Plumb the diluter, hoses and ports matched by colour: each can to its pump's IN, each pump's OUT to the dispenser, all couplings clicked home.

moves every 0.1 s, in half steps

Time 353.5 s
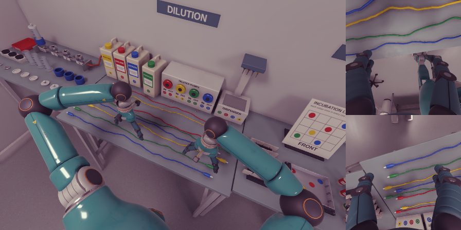C550 R541664327500600501420499561126t500425646i512574647m488574647e592618273 L462666363500600500579500439126t500575645i512426647m488426647e389619350

hold
R500492500e500502502 L500494500
R500476500502500500500e497506505 L500478500502500500500e499494504
R498458498e493498503 L500458498e500490508
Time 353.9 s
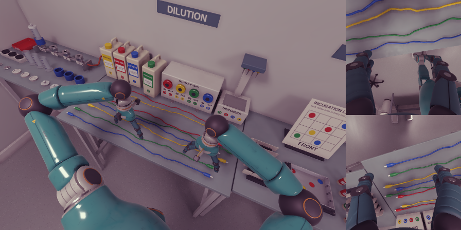C550 R541660327500600502420499561126t500425646i512574647m488574647e592618274 L462662363500600501579500439126t500575645i512426647m488426647e389618350

R498446498502500498500e488486502 L498446498502500498500e502492512
R500444498502500498500e485478499 L498444498e507494515
R498446500e484470493 L498448500e509490513
R498454500e482466489 L500454500e508484509
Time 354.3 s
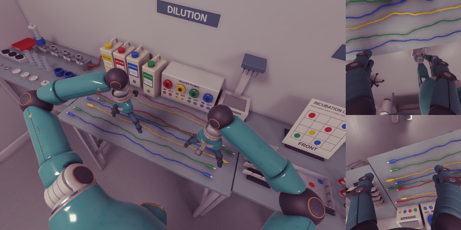C550 R541647327501600503420499560126t500425646i512574647m488574647e589613273 L461650363502600501579500439126t500575645i512426647m488426647e390616352

R500460500e481468487 L500460500e509482504
R500466500e479476486 L500466500e509484502
R502482502498500502500e477486484 L500480500498500502500e510488498
R503502504496500503500e482504489 L502498502496500503500
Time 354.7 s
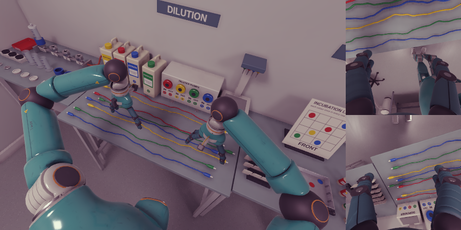C550 R541641327500600502420499560126t500425646i512574647m488574647e584608270 L461643363501600501579500439126t500575645i512426647m488426647e392612353

R502512502e492514500 L502510502
hold
hold
hold
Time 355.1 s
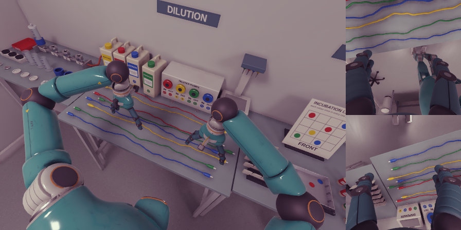C550 R541643327500600501420499561126t500425646i512574647m488574647e583610270 L462645363500600500579500439126t500575645i512426647m488426647e393613353

E499500
E486507
E459519
E429534
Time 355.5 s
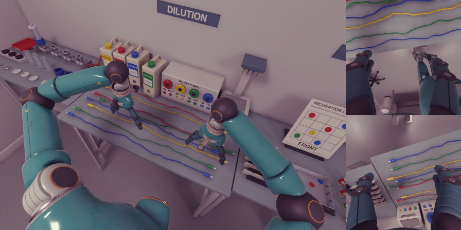C550 R541643327500600501420499561126t500425646i512574647m488574647e583610270 L462645363500600500579500439126t500575645i512426647m488426647e392613353

L500498500 E411542
E413542
E437530
hold
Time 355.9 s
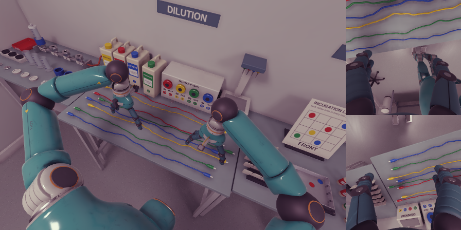C550 R541643327500600501420499561126t500425646i512574647m488574647e583610270 L462645363500600500579500439126t500575645i512426647m488426647e392613353

hold
hold
hold
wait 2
R510502490500506500500t500501500i500499500m500499500e510490487 L498500504t500498500i500502500m500502500
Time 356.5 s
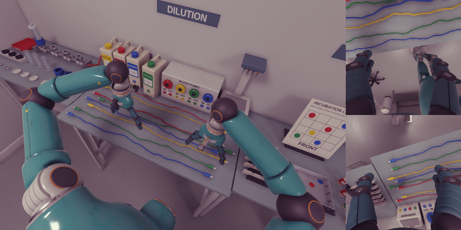C550 R541643327500600501420499561126t500425646i512574647m488574647e583610270 L462645363500600500579500439126t500575645i512426647m488426647e393613353

R523504477500512500500t500510500i500490500m500490500e525478471 L496502505t500490500i500510500m500510500e494490495
R539506462500520497500t500512500i500488500m500488500e539468453 L493506508t500488500i500512500m500512500e490484493
R552510450500526497500t500511499i500489499m500489499e546462438 L493508510t500489500i500511500m500511500e488484491
R559508442500532497500t500508499i500490499m500490499e548466428 L493508513t500492500i500511500m500511500e488484491
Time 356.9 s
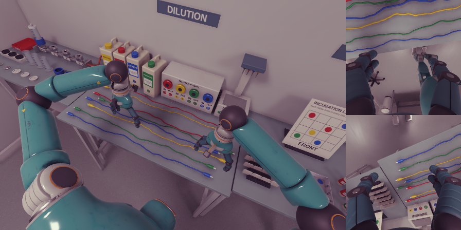C550 R549644320501600501430500571108t500437646i512562647m488562647e591604260 L460646365500600499579500439108t500563646i512438647m488438647e391610351

R562508440500536497500t500506500i500489500m500489500e545482428 L491506514t500494500i500511500m500511500e488484491
R562514440499538498500t500506500i500488500m500488500e542498430 L490510513t500495500i500511500m500511500e491488492
R559510442500538497500t500506500i500488500m500488500 L491508514t500494500i500511500m500511500e491488492
R558508444499536496500t500507500i500488500m500488500 L491508514t500493500i500511500m500511500
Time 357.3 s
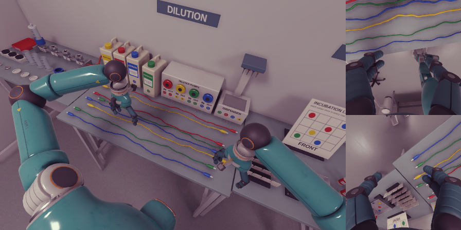C550 R562647307503600501452501588086t500445646i512548647m488548647e600601245 L459648368500600500579500439088t500556646i512451647m488451647e388607350

R558508444499536496500t500508500i500488500m500488500 L490508513t500492500i500511500m500511500
R557512446499536496500t500509500i500488500m500488500 L490510513t500492500i500512500m500512500
R556510448499538496500t500509500i500488500m500488500 L493508513t500491500i500512500m500512500
R556508448500538497500t500509500i500488500m500488500 L493508513t500491500i500512500m500512500
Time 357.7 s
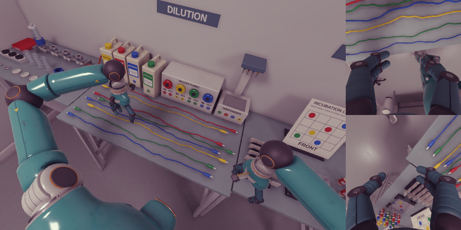C550 R575649295507600499478502598062t500455646i512534647m488534647e605601230 L457650371500600500579500439064t500546646i512465647m488465647e387607348

R556508445500536497500t500509500i500488500m500488500 L491508512t500491500i500512500m500512500
R556508445499536496500t500511500i500489500m500489500 L491506512t500489500i500512500m500512500
R557510446499536496500t500512500i500495500m500495500 L490508513t500488500i500506500m500506500
R557510446499538496500t500512500i500496500m500496500 L491508514t500487500i500505500m500505500
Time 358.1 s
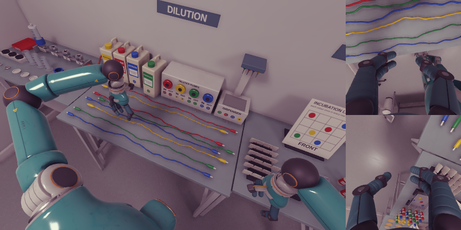C550 R587651283508600498506502600038t500467646i512522647m488522647e607601215 L455652373500600500579500439039t500534646i512478647m488478647e386607348

R557510446499538496500t500512500 L493508513t500487500
R558510444499536496500t500511497i500490497m500490497 L493508513t500488496i500511497m500511497
R559510442500536497500t500503500i500499500m500499500 L490510513t500496500i500501500m500501500
R561512441500536497500t500510497i500493498m500493498 L490510513t500499500i500499500m500499500
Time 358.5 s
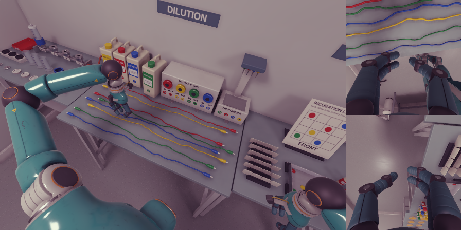C550 R600653271510599495533501594019t500479644i512516645m488516645e606600200 L453653376500600500579500439018t500520644i512484646m488484646e385607347

R562512440499536496500t500523490i500485494m500485494 L491508514
R559510445499532496500t500499501i500503501m500503501 L491508514
R552508453500528497500 L491508512
R538506464500520497500 L494506509
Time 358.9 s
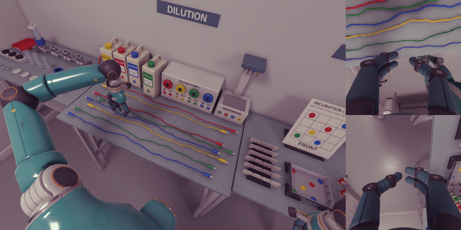C550 R612655259510599493555500583012t500485644i512514645m488514645e603599189 L451655379500600500579500439023t500521645i512481647m488481647e384607347

R526504475500512497500 L496504505
R513502487499506498500
hold
hold
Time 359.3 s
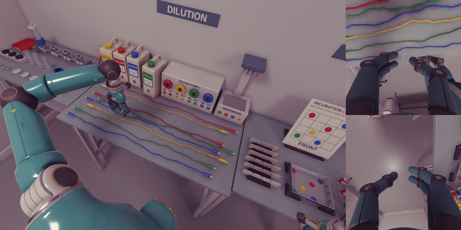C550 R616656256511599492560500580022t500479645i512519646m488519646e603598186 L450656380500600500579500439023t500521645i512481647m488481647e384607346

hold
hold
hold
L502500499500498500500
L506502498499496498500
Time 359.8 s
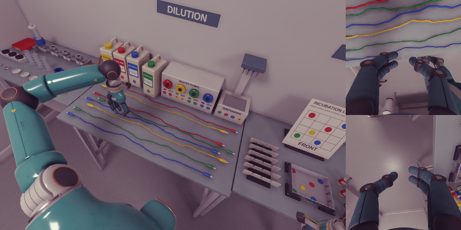C550 R616656256511599492560500580022t500479645i512519646m488519646e603598186 L451656380500600500580500439023t500521645i512481647m488481647e384607347

L511504494496494495500
L516506488494492489500
L522508483492488486500e491488492
Re499492498 L529508478491482484500
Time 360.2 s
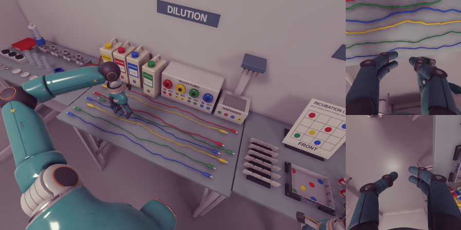C550 R616656256511599492560500580022t500479645i512519646m488519646e603598186 L455658377508600495584490446023t500521645i512481647m488481647e384606346

L533506475488478481500
L538504471484474479500
L543508467480470477500e494494495
L549502465476464475500e493488490
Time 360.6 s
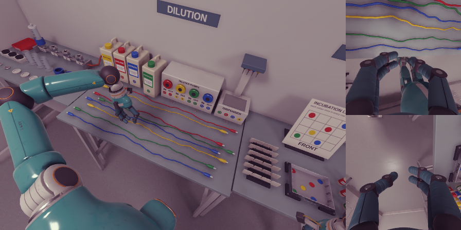C550 R616656256511599492560500580022t500479645i512519646m488519646e602597186 L464659370526596486590471467023t500521645i512481647m488481647e382605345

L552496463472460473500e492488489
L555494463468454474500e489490488
L555490466462450473500e492486489
L555482470457444473500
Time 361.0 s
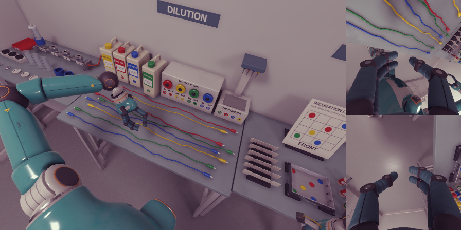C550 R616656256511599492560500580022t500479645i512519646m488519646e602598186 L477656362550583476586451510023t500521645i512481647m488481647e381603343

L556474478452438474500
L553476484446434476500
L552470496441430475500
L548464506436428476500
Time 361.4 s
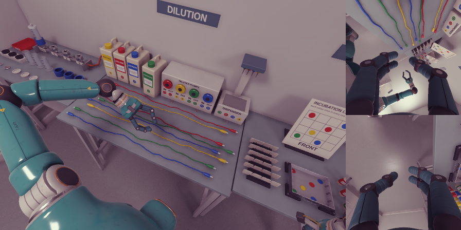C550 R616656256511599492560500580022t500479645i512519646m488519646e602597186 L489650359575562478557455569023t500521645i512481647m488481647e378600340

L543458520432424474500
L535454533429422473500
L525456546429424473500
L512462556431424475500
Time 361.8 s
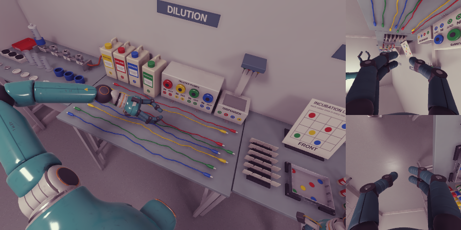C550 R616656256511599492560500580022t500479645i512519646m488519646e602597186 L495640368592540501500496600023t500521645i512481647m488481647e377596337

L500474563430424478500
L487486565431426479500
L476494564435428481500
L469500559439432483500
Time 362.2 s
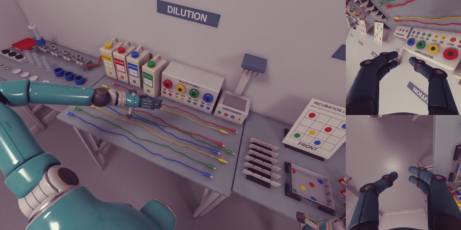C550 R616656256511599492560500580022t500479645i512519646m488519646e602597186 L491637382587536533452546575023t500521645i512481647m488481647e376591334

L468504550442438484500
L467506543448442484500e495498494
L468508537453446488500e497504500
L471514535454448492500e500512507
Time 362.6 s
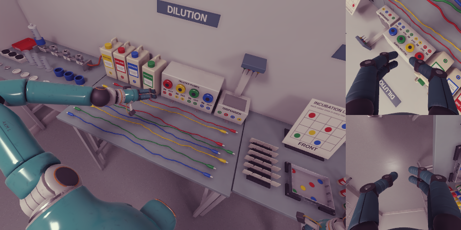C550 R616656256511599492560500580022t500479645i512519646m488519646e602598186 L484639392572545553435571527023t500521645i512481647m488481647e376590333

L470528530452450496500e505518516
L476538518453456501500e510522523
L480546503452460506500e516524528
L485554484448466512500e521524531
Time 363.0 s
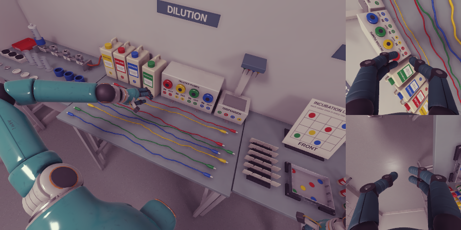C550 R616656256511599492560500580022t500479645i512519646m488519646e602598186 L478649394553566553432571479023t500521645i512481647m488481647e378595337

L487544470449472516500e521514527
L481542462450476520500e522512526
L473532465457478523500e523510523
L464524472464480525500e518504517
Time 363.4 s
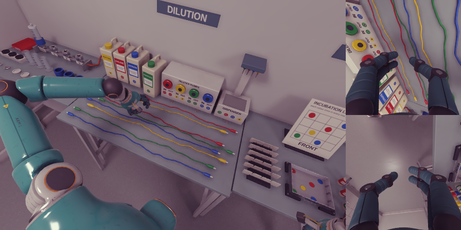C550 R616656256511599492560500580022t500479645i512519646m488519646e602597186 L473657386532588535430547446023t500521645i512481647m488481647e382597343

L457516480471480527500
L455508487475480527500
L454502492480482523500
L454500492483484523500
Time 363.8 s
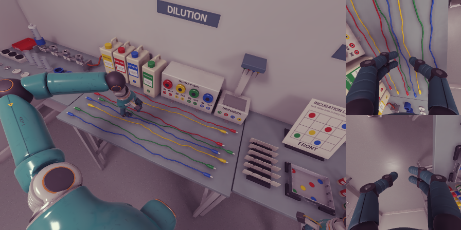C550 R616656256511599492560500580022t500479645i512519646m488519646e602598186 L462659383511597522432523430023t500521645i512481647m488481647e385598345

L458498492484484522500
L464496492486486518500
L468494494489490516500
L472494493490492513500
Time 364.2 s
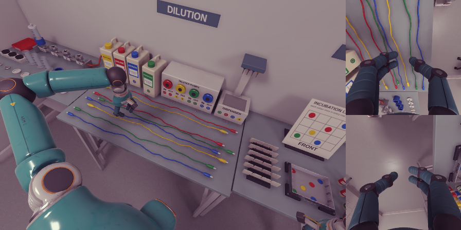C550 R616656256511599492560500580022t500479645i512519646m488519646e602598186 L454657381496599513437508423023t500521645i512481647m488481647e387598346

L477494493491492512500
L484496495494494509500
L489496496495496506500
hold
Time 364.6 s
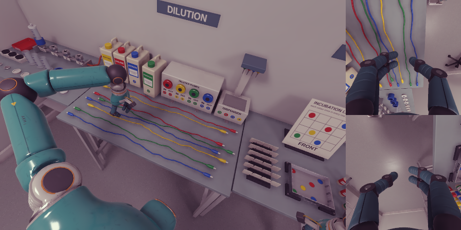C550 R616656256511599492560500580022t500479645i512519646m488519646e602598186 L451656380490599508440500420023t500521645i512481647m488481647e387598347

hold
L500500500
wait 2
B501501500
B503504502
B507508504
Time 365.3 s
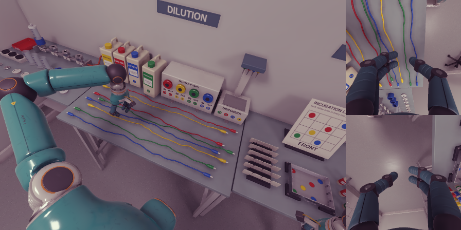C550 R616656257511599492560500580022t500479645i512519646m488519646e602598187 L450656381490599508440500420023t500521645i512481647m488481647e387598347

R500500503 B510513507
B514518509
B518523511
B521527513
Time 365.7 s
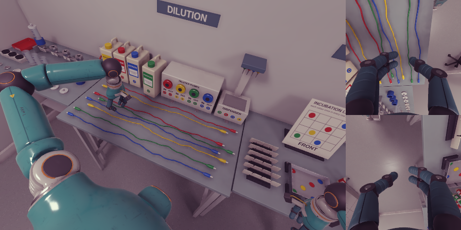C550 R612656272511599492557500582022t500479645i512519646m488519646e601598199 L443656391490599508442500418023t500521645i512481647m488481647e382598354

B523530515
B525532516
B526534517
B528536518
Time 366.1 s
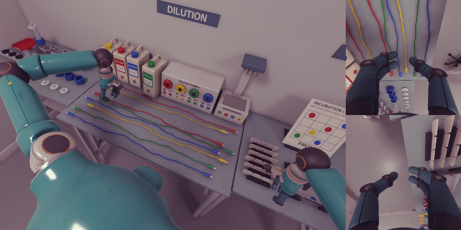C550 R606656296511599493553500585022t500479645i512519646m488519646e598598222 L431656406489599507447500415023t500521645i512481647m488481647e372598366

B529537518
B529538519
B529538519
B528537518
